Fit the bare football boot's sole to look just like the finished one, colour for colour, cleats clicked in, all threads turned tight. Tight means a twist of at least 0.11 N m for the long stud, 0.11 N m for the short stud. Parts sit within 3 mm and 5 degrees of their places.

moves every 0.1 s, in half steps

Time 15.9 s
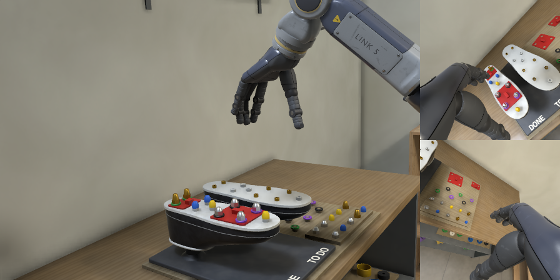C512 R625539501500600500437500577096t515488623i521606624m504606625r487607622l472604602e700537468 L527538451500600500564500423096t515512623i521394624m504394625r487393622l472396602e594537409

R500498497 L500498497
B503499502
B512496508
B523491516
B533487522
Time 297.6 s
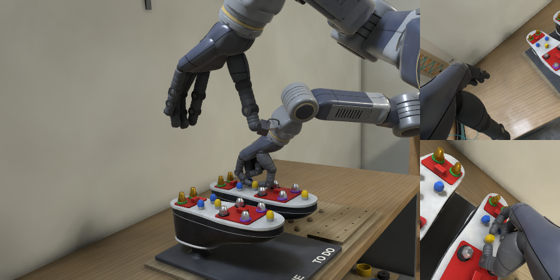C512 R522587501500600500423500564010t518529606i518563608m507544563r490543556l478542551e616550509 L502529405500600500577500437096t515512623i521394624m504394625r487393622l472396602e567499440

Rm500498507r500499505l500499504
R501494499m499500506r500499503l500499503
R501486499m499500505r500500506l501499506
R499482499
R497480500r500500504
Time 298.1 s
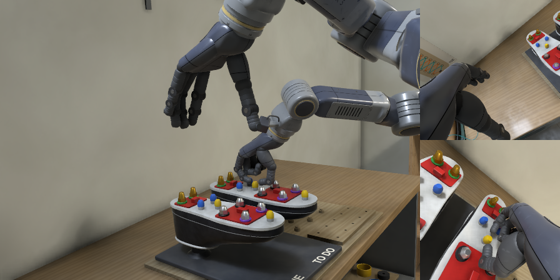C512 R522585501500600500423500564011t518528606i517566608m506543573r490540564l479539558e616549509 L502529405500600500577500437096t515512623i521394624m504394625r487393622l472396602e567499440

R490484505m500500501r500500502
R482492511
R482502511
R490512505m500501501
R499516499
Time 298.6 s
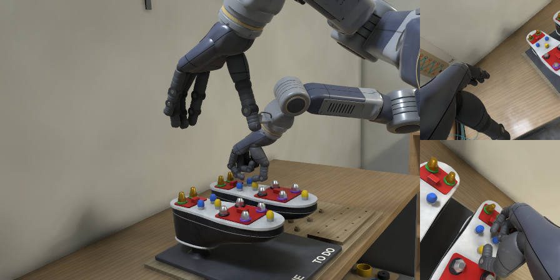C512 R518584504500600500423500564011t518528606i517566608m506543574r490540566l479539559e613547509 L502529405500600500577500437096t515512623i521394624m504394625r487393622l472396602e567499440

R503520497
R501524499t500499502e504504498
R500528500
R501526501t501498504
R501526501t501497505
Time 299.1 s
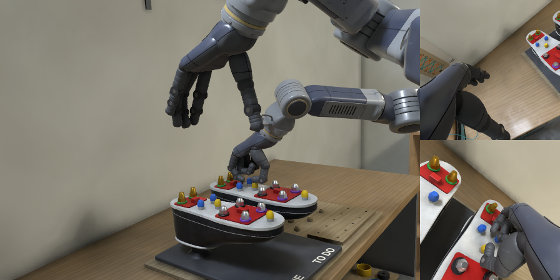C512 R518585503500600500423499563009t516531603i517566608m506544574r490540566l479539559e613547509 L503528404500600500577500437096t515512623i521394624m504394625r487393622l472396602e567499440

Rt502496506
hold
Rt502495507
R501516501t502494507
R501496501t502493508
R514472502500498500500t502493507
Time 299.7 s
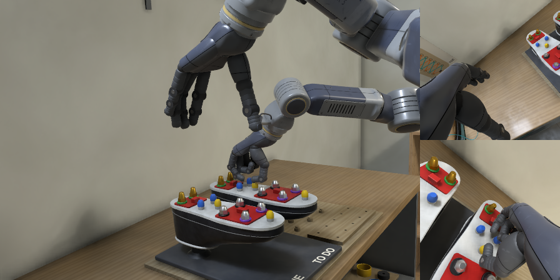C512 R518584504500600500423500564011t518529607i517566608m506544574r490540566l479539559e613547509 L502529405500600500577500437096t515512623i521394624m504394625r487393622l472396602e567499440

R538444503500494500500
R567428504501488501500t500500499e551480528
R587434506501486501500t499503496e572484528
R597444510500484500500t499504496e582492521
R598450511499484499500e586496513
